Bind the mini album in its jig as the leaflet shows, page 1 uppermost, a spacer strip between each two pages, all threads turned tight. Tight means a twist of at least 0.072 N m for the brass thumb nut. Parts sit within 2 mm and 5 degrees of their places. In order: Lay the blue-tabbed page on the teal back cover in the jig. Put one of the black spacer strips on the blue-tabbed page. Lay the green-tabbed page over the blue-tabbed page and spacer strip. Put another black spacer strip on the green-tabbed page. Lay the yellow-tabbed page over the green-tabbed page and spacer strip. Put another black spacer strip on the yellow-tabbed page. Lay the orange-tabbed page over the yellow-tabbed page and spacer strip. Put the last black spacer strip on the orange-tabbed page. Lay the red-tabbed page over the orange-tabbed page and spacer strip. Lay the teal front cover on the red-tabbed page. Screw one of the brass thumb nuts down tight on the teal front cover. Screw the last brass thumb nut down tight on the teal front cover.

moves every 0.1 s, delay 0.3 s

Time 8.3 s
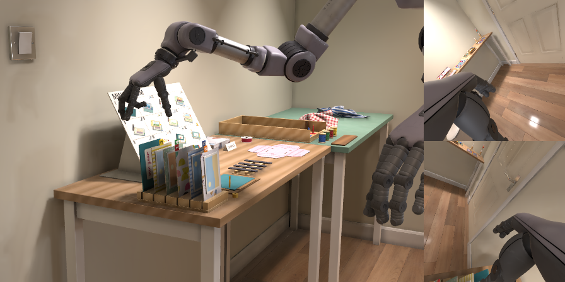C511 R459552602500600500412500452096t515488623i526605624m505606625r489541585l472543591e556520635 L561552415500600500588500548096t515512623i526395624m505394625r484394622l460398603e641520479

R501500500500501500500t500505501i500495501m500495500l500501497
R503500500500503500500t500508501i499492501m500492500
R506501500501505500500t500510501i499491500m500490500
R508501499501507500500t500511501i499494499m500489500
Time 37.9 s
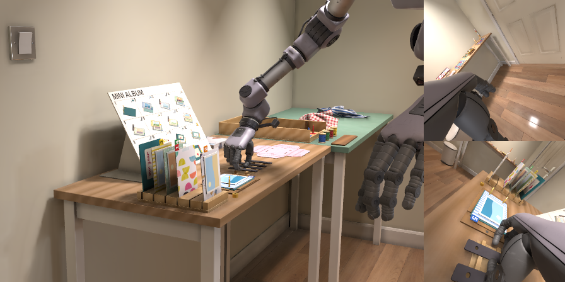C511 R524609684500600500438500421013t516527608i523566610m505544574r489540566l473538559e587498697 L559552419500600500588500548096t515512623i526395624m505394625r484394622l460398603e640520483

Ri500495500
Rt500502500i500495500
Rt500498499i500499499
Rt500501499i500498498m500500498r500500498l500500499
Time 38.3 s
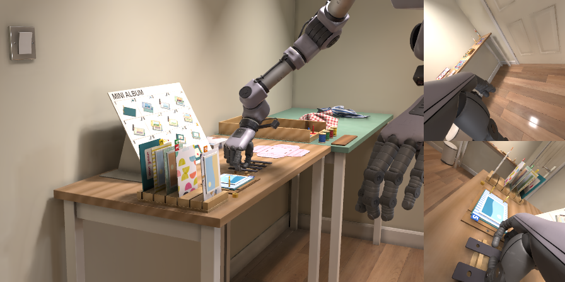C511 R524610685500600500438500421006t516531608i522562610m505544574r489540566l473538559e587499696 L559552419500600500588500548096t515512623i526395624m505394625r484394622l460398603e640520483

Rt501503498i500497497m500500497r500500497l500500497
Rt501505499i500496499m500500497
Rm500500497r500500497
Rm500500497r500500497l500500498
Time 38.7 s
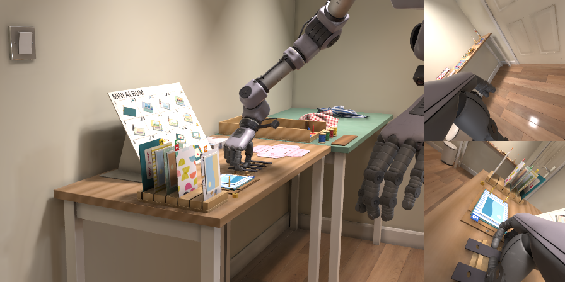C511 R524610685500600500438500421006t516530608i522559609m505544574r489540566l473538559e587499696 L559552419500600500588500548096t515512623i526395624m505394625r484394622l460398603e640520483

Rt500504499m500500497l500500498
Rm500500497r500500497l500500498
R500499500i500496498m500500497l500501498
R500496500
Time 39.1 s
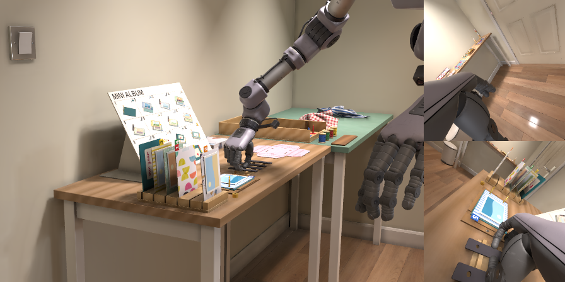C511 R524610685500600500438500421005t516531608i522559610m505544570r489540562l473538556e587499696 L559552419500600500588500548096t515512623i526395624m505394625r484394622l460398603e640520483

R499491499m500501498r500501498l500501498
R498485496t501505498i499496498m500501498l500501499
R495478488
R492476478r500501499l500501499
